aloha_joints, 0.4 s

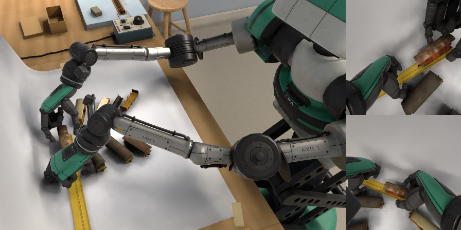R joints 77 24 -33 63 55 -71 25, 735 -159 36, -1 44 -90, 100 1 -1, 30, tips 15 15 125, 15 78 126, 7 44 73, -10 40 65, -21 39 58. L joints 93 -7 -59 36 35 -70 39, 736 -35 -1, -1 1 -100, -100 1 1, 25, tips 15 -18 107, 17 -73 107, 6 -45 64, -10 -42 57, -22 -41 52. Torso joints 165. Camera 669 494 723, -25 -65 -72, -94 35 1
[1.619, -0.127, -1.027, 0.627, 0.605, -1.230, 0.677, 0.26, 0.015, -0.018, 0.107, 0.017, -0.073, 0.107, 0.006, -0.045, 0.064, -0.010, -0.042, 0.057, -0.022, -0.041, 0.052, 1.343, 0.424, -0.582, 1.100, 0.967, -1.235, 0.435, 0.32, 0.015, 0.015, 0.125, 0.015, 0.078, 0.126, 0.007, 0.044, 0.073, -0.010, 0.040, 0.065, -0.021, 0.039, 0.058, 0.165]

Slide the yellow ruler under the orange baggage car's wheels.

[1.652, -0.120, -1.068, 0.621, 0.663, -1.238, 0.680, 0.29, 0.016, -0.019, 0.107, 0.016, -0.078, 0.109, 0.006, -0.044, 0.064, -0.011, -0.042, 0.058, -0.021, -0.041, 0.053, 1.353, 0.428, -0.579, 1.101, 0.971, -1.247, 0.434, 0.32, 0.015, 0.015, 0.125, 0.015, 0.078, 0.126, 0.006, 0.044, 0.074, -0.010, 0.041, 0.066, -0.021, 0.039, 0.059, 0.165]
